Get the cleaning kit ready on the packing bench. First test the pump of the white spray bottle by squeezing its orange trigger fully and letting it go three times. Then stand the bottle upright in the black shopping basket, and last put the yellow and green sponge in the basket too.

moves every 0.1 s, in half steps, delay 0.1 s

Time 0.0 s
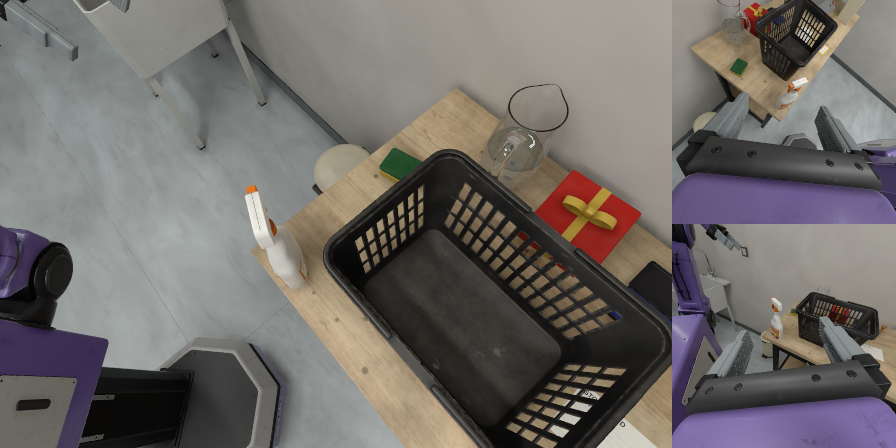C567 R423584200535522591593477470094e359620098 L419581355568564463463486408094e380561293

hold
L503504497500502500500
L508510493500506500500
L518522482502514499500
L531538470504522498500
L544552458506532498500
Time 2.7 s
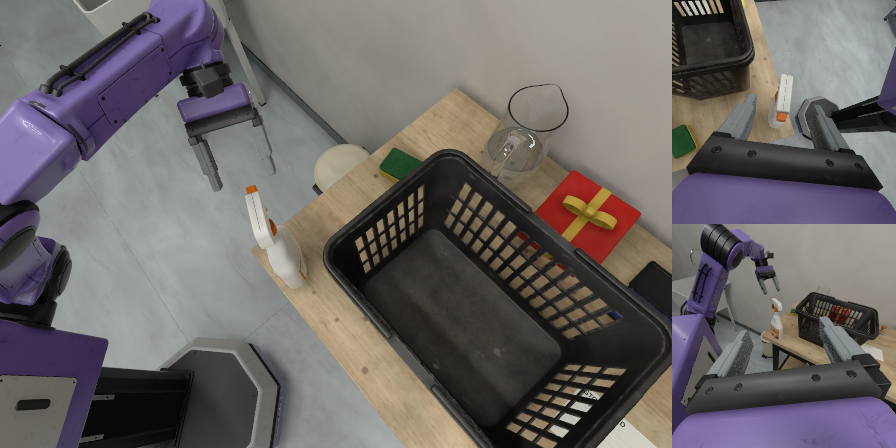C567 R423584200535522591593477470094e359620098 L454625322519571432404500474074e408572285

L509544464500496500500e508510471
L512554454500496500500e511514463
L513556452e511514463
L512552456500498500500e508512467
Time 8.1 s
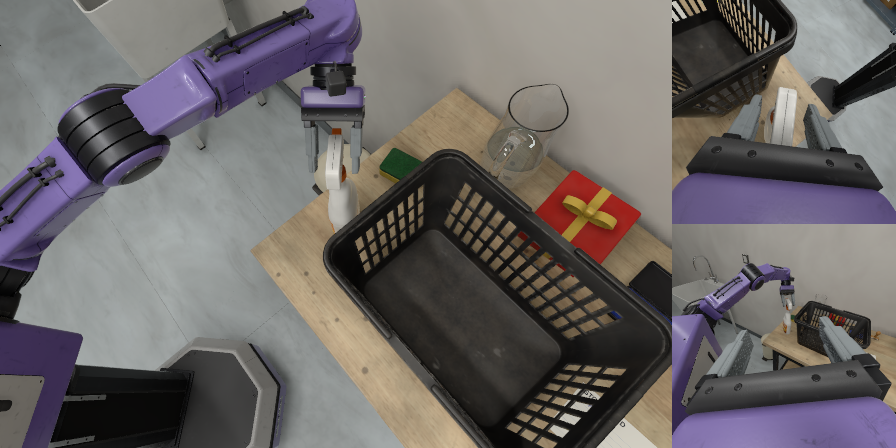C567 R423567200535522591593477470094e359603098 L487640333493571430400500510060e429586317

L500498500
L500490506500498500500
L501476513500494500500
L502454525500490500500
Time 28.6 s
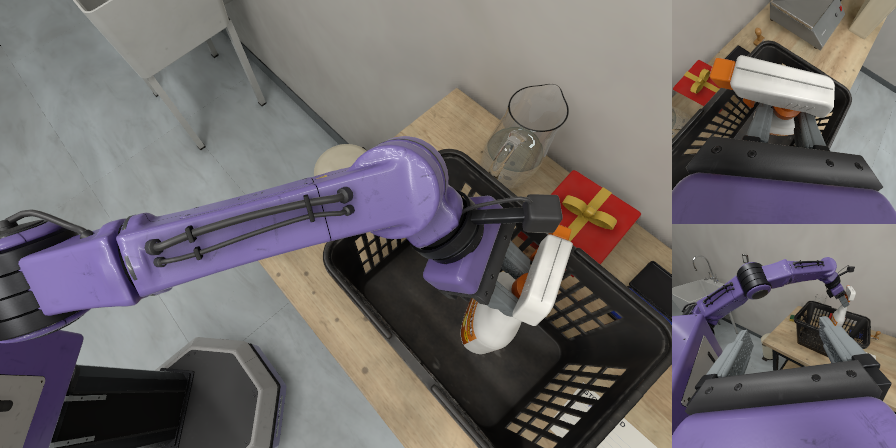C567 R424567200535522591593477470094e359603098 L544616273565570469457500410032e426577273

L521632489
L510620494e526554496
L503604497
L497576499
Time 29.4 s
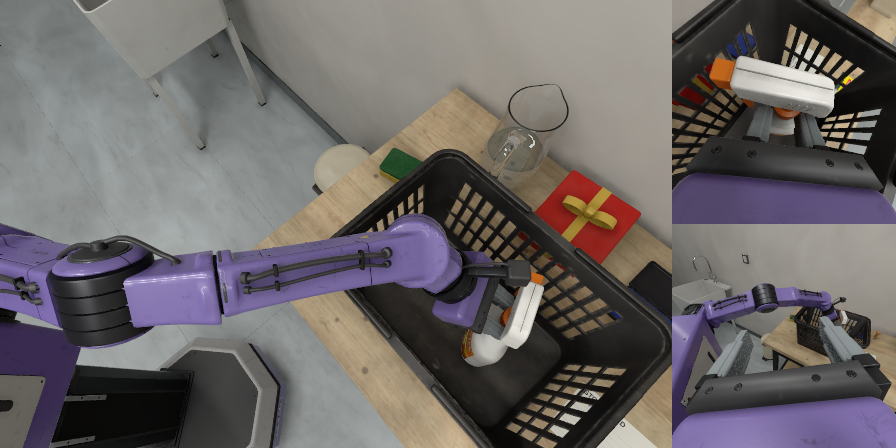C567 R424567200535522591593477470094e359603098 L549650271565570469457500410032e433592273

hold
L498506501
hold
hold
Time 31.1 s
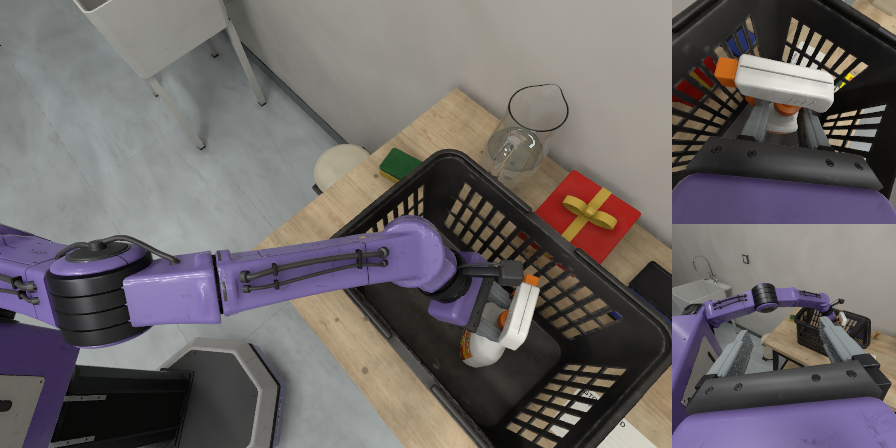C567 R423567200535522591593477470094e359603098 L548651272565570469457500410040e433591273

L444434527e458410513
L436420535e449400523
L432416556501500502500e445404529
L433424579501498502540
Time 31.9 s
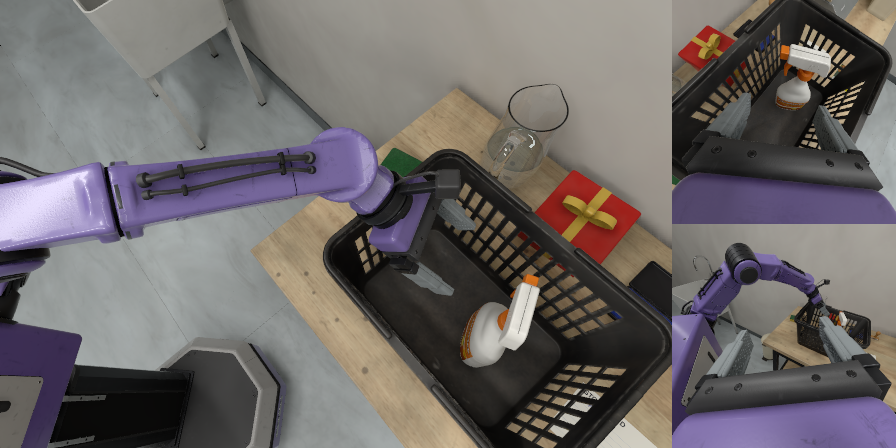C567 R423567200535522591593477470094e359603098 L529631293565570471459500409094e419566281

L455480639502494504500e487482557
L455478637502494504500e488486561
L455482637502492504500e489490563
L455488637502492504500e492494564
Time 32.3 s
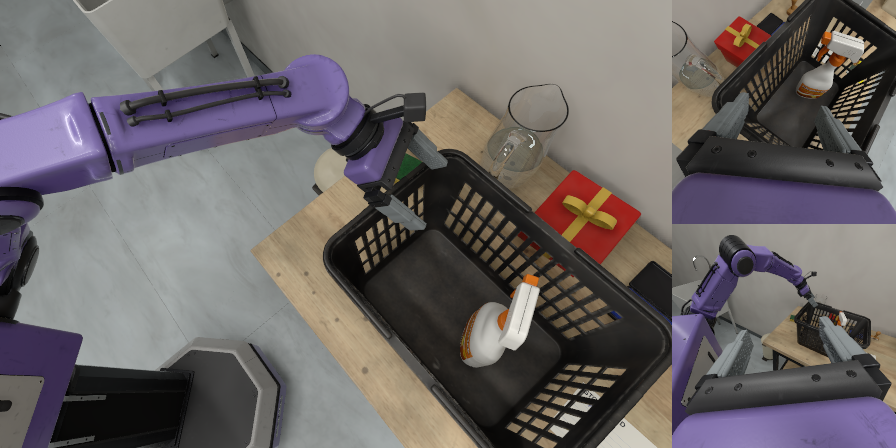C567 R423567200535522591593477470094e359603098 L521627316565571474463500407094e417562290

L456504637502492506500e497502566
L458524636502492506500e503512570
L463550627502492504500e509524570
L468574617502492504500e516534567
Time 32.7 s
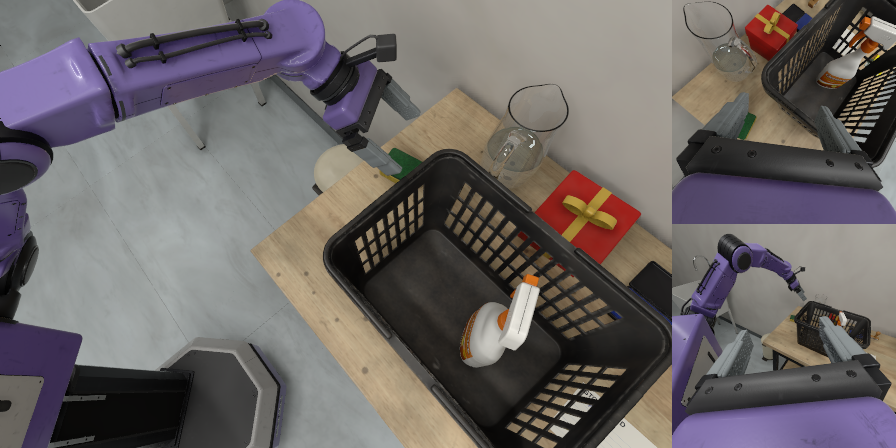C567 R423567200535522591593477470094e359603098 L514628339564573477467500406094e416562301

L474598599502492504500e523544562
L480614584502492504500e528550558
L485626569502492504500e530558553
L489632558502492504500e531564550
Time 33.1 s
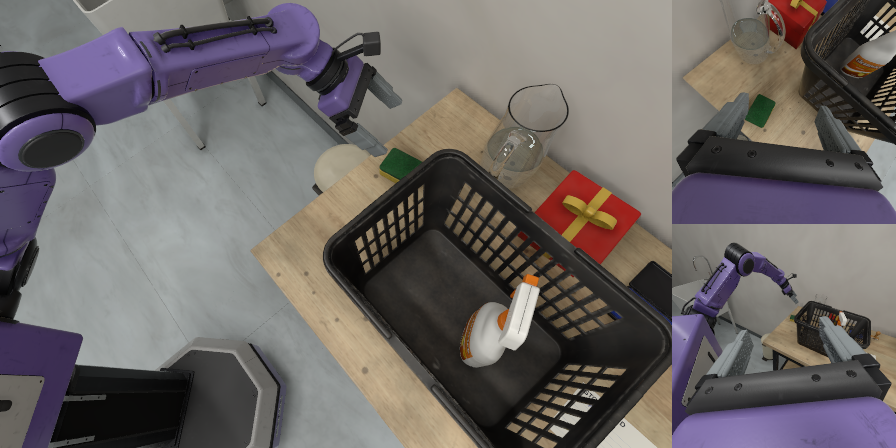C567 R423567200535522591593477470094e359603098 L510644355564575480471499404094e419568312

L491634553e530572548
L493634551501494502500
L492628549503494501500
L494616543503494501500
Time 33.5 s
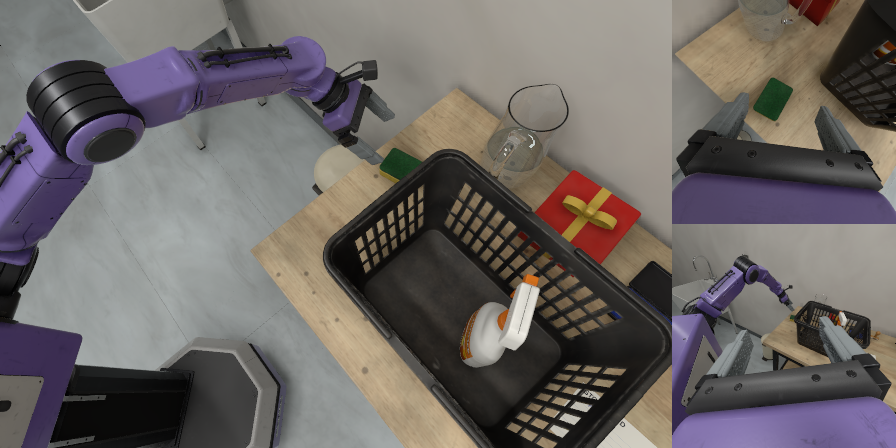C567 R423567200535522591593477470094e359603098 L509666364563576482474499404094e424580321

L494590533501494502500
L496560523
L498532512
hold
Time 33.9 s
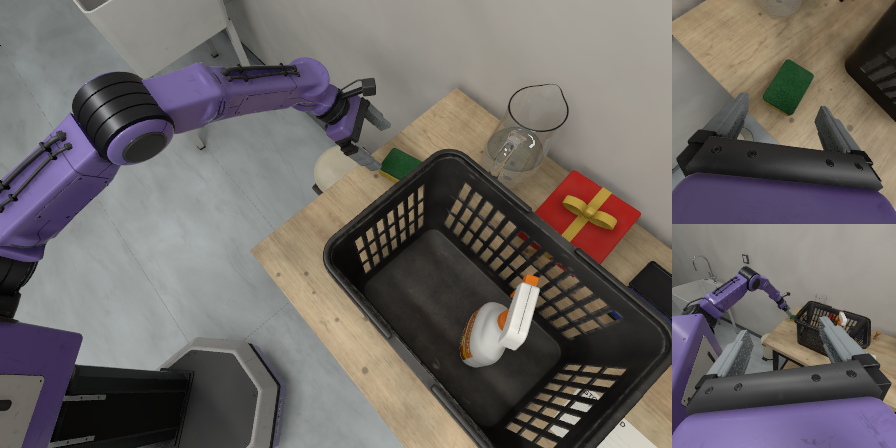C567 R423567200535522591593477470094e359603098 L508681370562577484476499403094e426591327

hold
hold
hold
L509510496
L517522493
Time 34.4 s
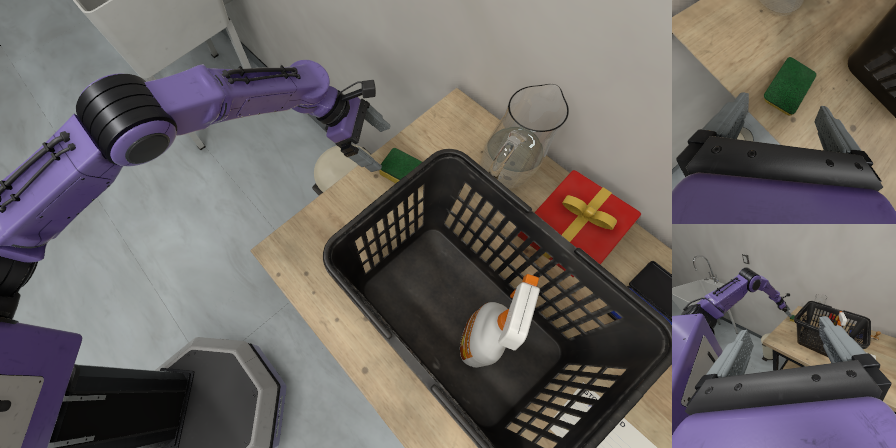C567 R423567200535522591593477470094e359603098 L508682370563577485477500403094e426593328

L528538489
L534550488
L537556489e517566495
L533556491e517568493
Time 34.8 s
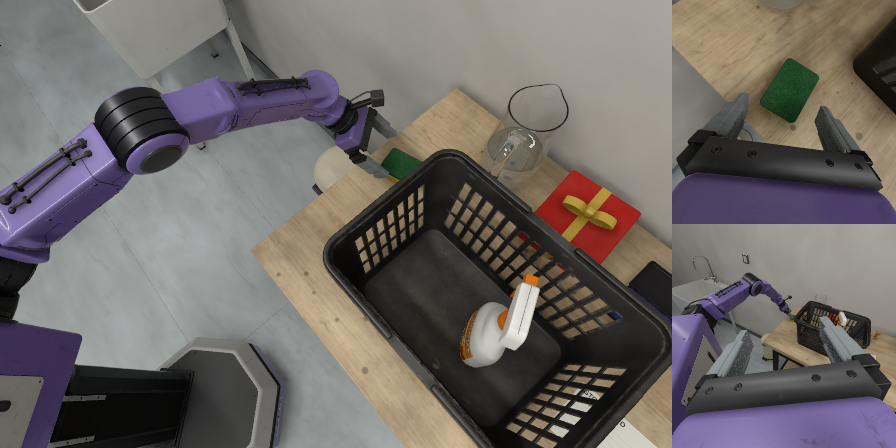C567 R423567200535522591593477470094e359603098 L513688368562577485477499403094e428598328

L527548493502500499500
L521538494
L514524497
hold
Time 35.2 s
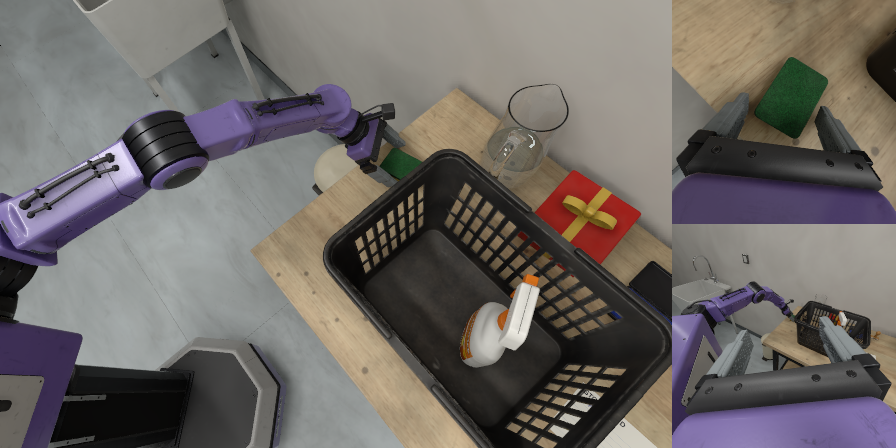C567 R423567200535522591593477470094e359603098 L517696367562577485477500403094e431609327

hold
L500500500500500500460
L500500500500500500460
L500500500500500500460
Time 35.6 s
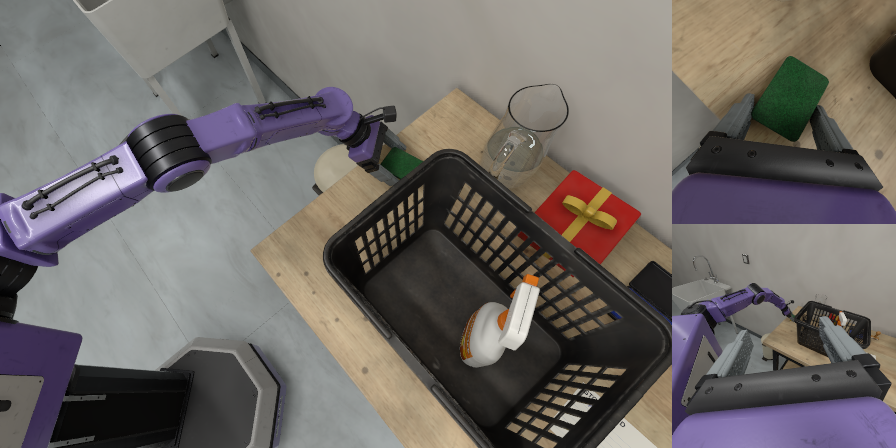C567 R423567200535522591593477470094e359603098 L518697367562577485477500403065e431611327

L500500500500500500490
L500500500500500500490
L500500500500500500490
L500502500500500500495
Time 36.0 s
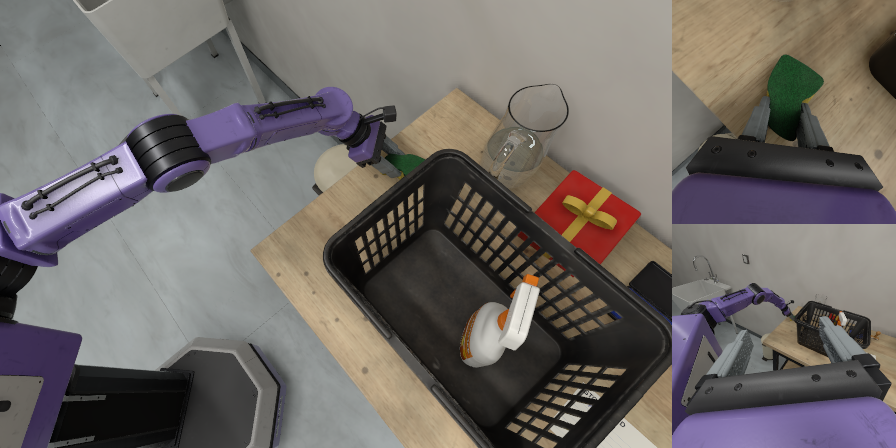C567 R423567200535522591593477470094e359603098 L518697367563577485477500403039e431611327

hold
hold
hold
L500488500
L500470500
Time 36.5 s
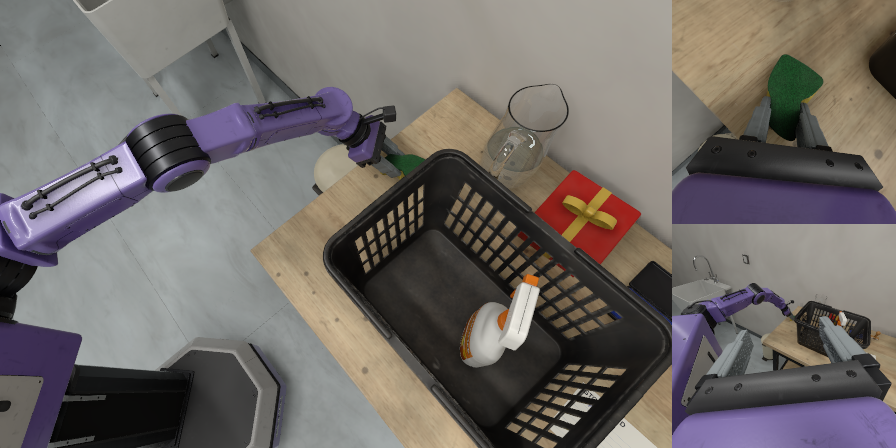C567 R423567200535522591593477470094e359603098 L518697367563577485477500403037e431611327

L499440498501502502500
L495410493
L487384490502506506500
L483368485503508507500e487400469
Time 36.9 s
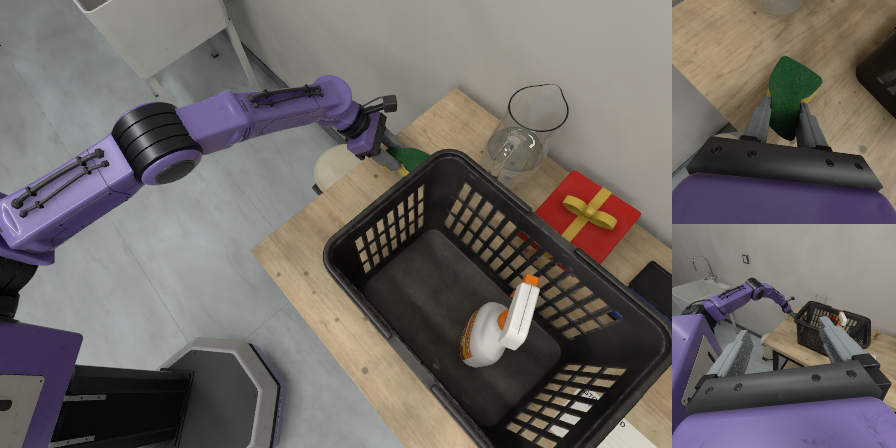C567 R423567200535522591593477470094e359603098 L517687367562577485476500403036e430604326

L479360485504510509500e483402464
L477356481504510509500e480408461
L475354482504510509500e476414462
L475354482505512511500
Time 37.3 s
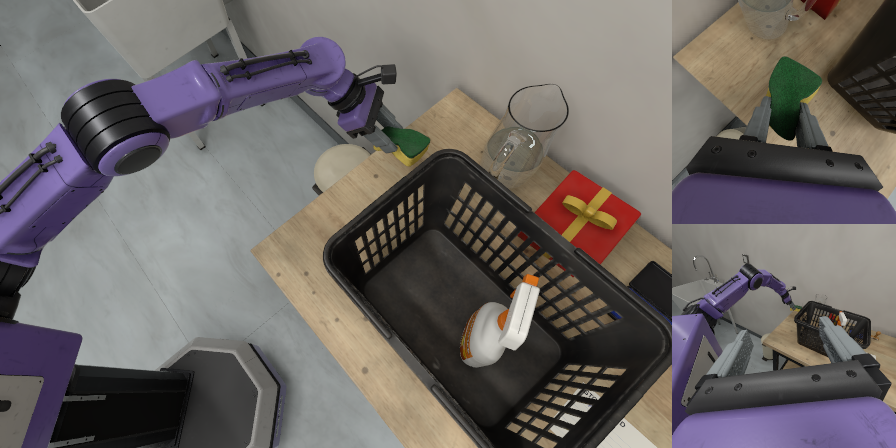C567 R423567200535522591593477470094e359603098 L514664364558580484471501404036e428587321

L478352477505512511500
L479356470505512513500
L482362451505514513500
L489374431506516515500
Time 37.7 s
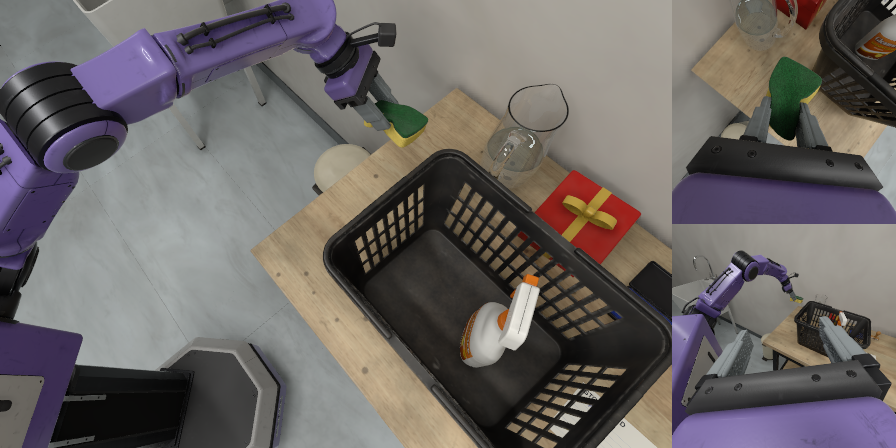C567 R423567200535522591593477470094e359603098 L510640360552584482465502406036e423575315

L497394404507518517500e486460439
L504418384508518519500e495470429
L512446365508520519500e501482422
L516470355507520517500
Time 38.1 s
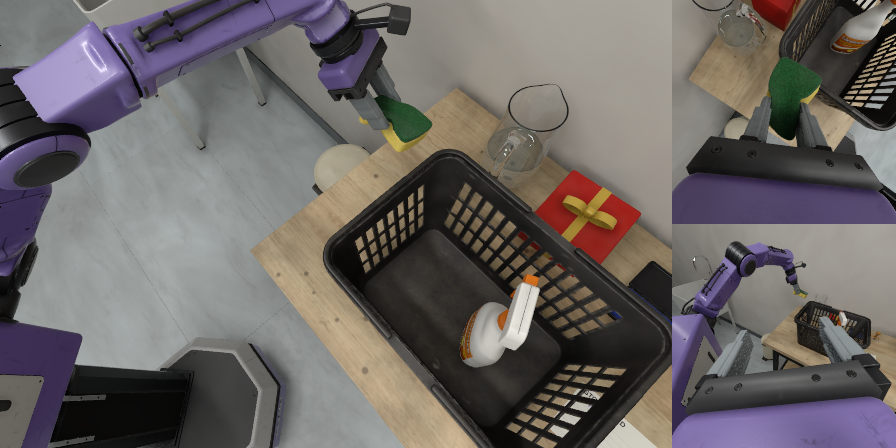C567 R423567200535522591593477470094e359603098 L509624345542589481456502410036e420567306

L521488351507518517500
L522496353507518517500
L525502354509518516500
L527504355508518514500
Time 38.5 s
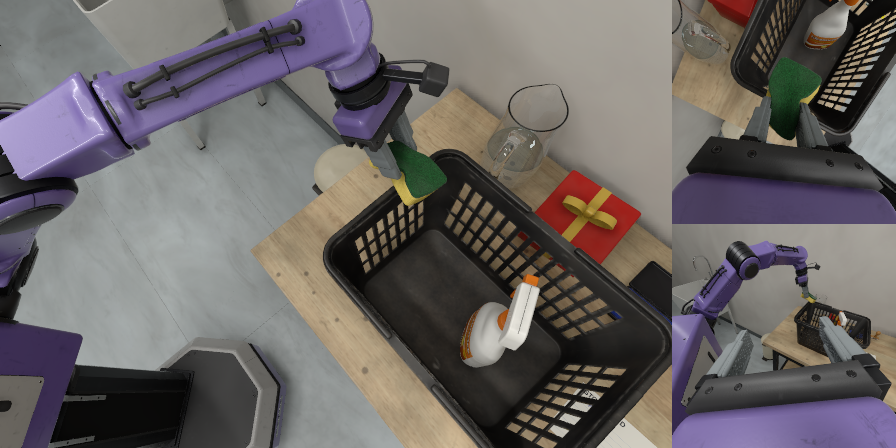C567 R423567200535522591593477470094e359603098 L513621321532593482446502416036e421566294

L534510365505516513500e526536453
L540514380505512511500
L536518409503510507500
L531516440502506506500
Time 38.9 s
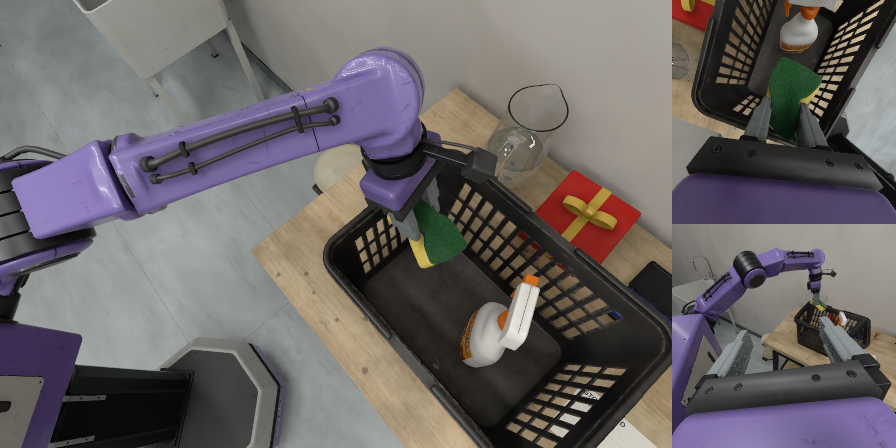C567 R423567200535522591593477470094e359603098 L518623299523596483439501421036e424571285

L518510471
L508504488
hold
hold
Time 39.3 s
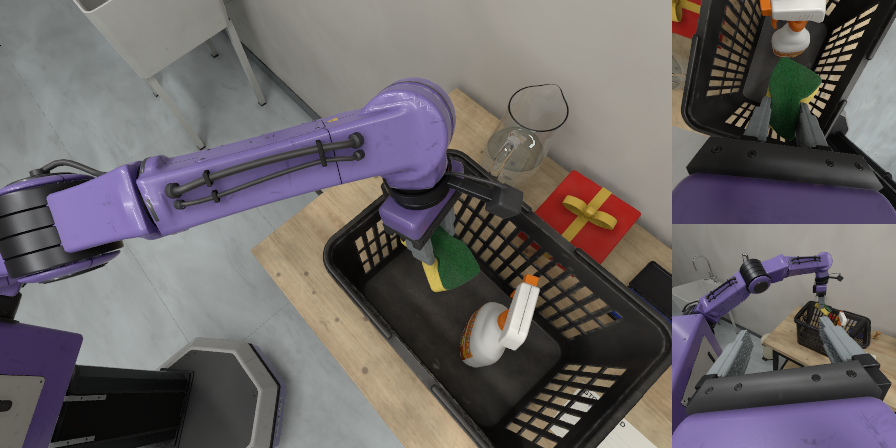C567 R423567200535522591593477470094e359603098 L522624293521596483438500422036e428576285

hold
hold
L503514501
L503530501
L503562501501500502500
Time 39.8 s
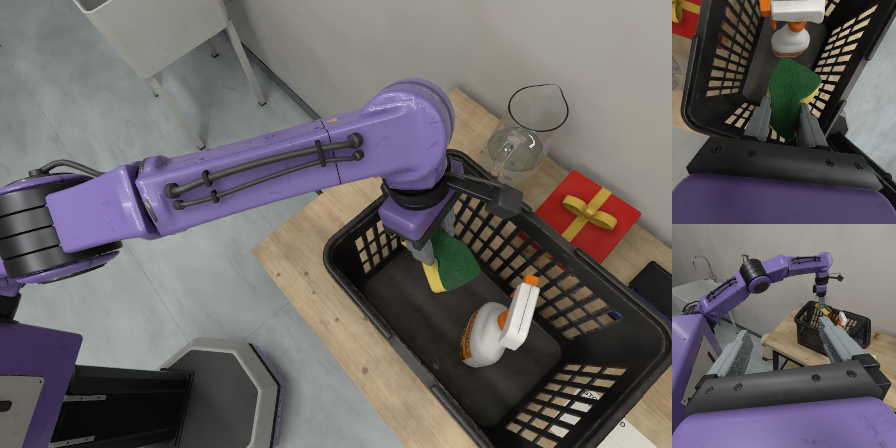C567 R423567200535522591593477470094e359603098 L522625293521596483438500422036e428576285

L504592498502500504500
L506620498504500505500
L508636499
L506644500504500505500e527560482
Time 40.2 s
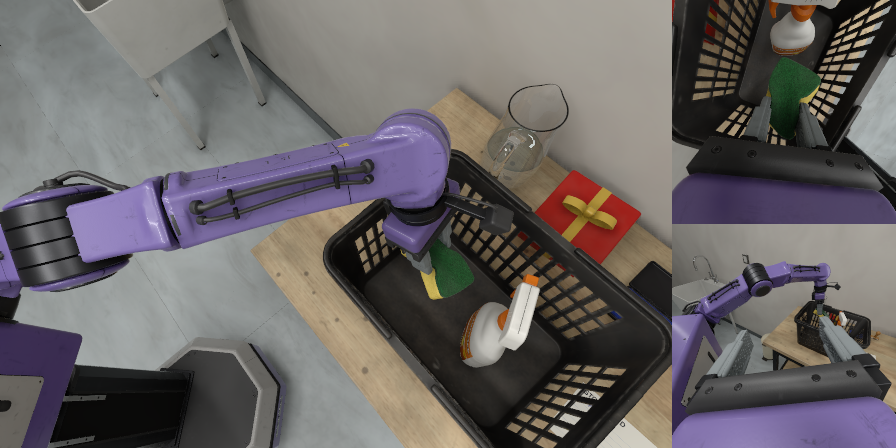C567 R423567200535522591593477470094e359603098 L522638293520597484438500422036e430580283

L506646500504500505500
L506646500504500505500
L506644500503500503500
L506630500503500503500
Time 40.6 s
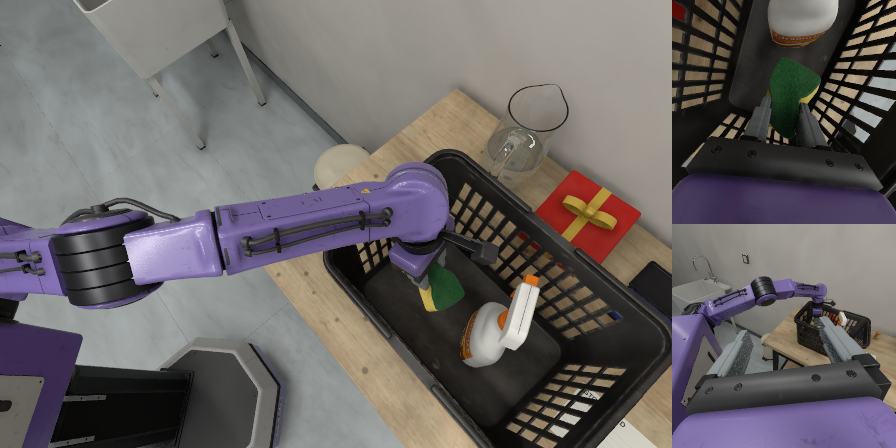C567 R423567200535522591593477470094e359603098 L524662293517598486438500422036e435591281

L504610500
L503586503503500501500
L497568503
L495552504
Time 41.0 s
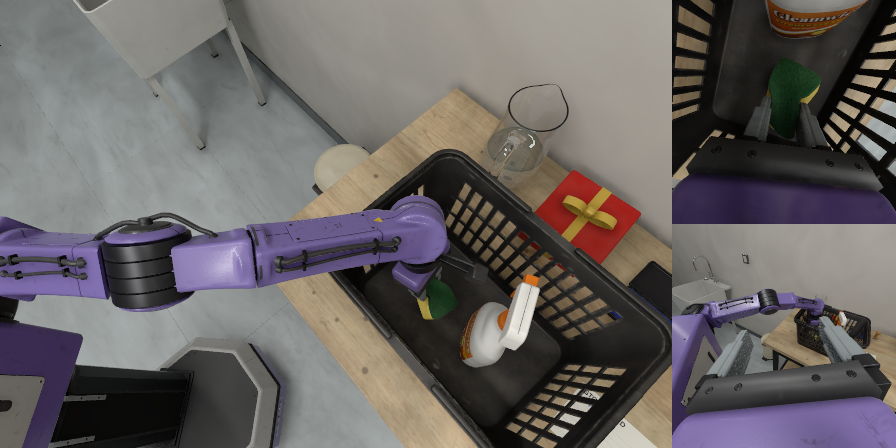C567 R423567200535522591593477470094e359603098 L525681293515598488438500422036e438602283

L493540505500500500540
L495526504500500500540
L497514503500500500540
L499504503500500500516
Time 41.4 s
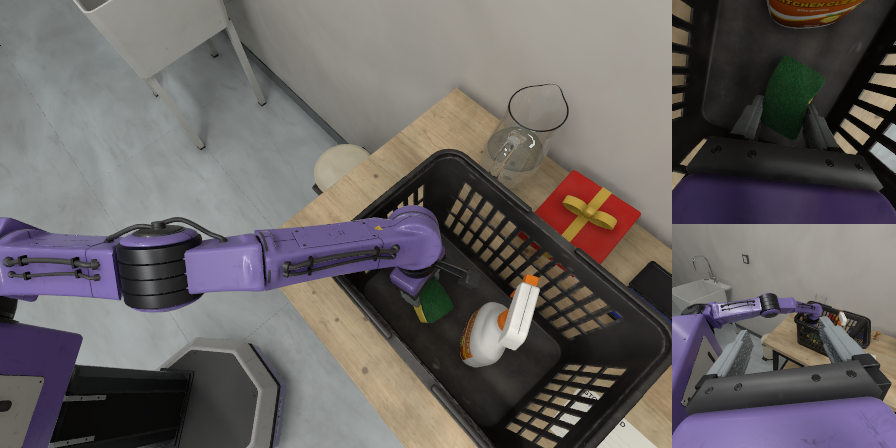C567 R423567200535522591593477470094e359603098 L524688294515598488438500422055e439606283

L500500500
hold
hold
hold
L500488500
